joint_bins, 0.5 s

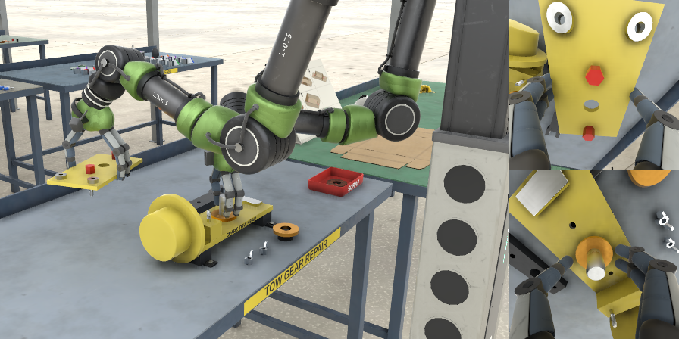R joints -45 2 96 -37 -87 -106, 418 31 71, -2 2 -100, -86 50 3, 61, tips 0 -40 146, 12 38 146, -12 38 146. L joints -1 14 99 -13 -74 -161, 607 234 178, 0 0 -100, 95 31 0, 104, tips 0 59 145, 12 -62 147, -12 -62 147. Torso joints 738. Base. Camera -292 1001 565, 52 -79 -32, -84 -55 2

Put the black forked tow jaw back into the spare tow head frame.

135 132 151 132 116 100 122 128 128 128 128 128 128 128 128 128 128 128 128 128 128 128 182 128 128 128 128 128 128 128 128 128 128 128 128 128
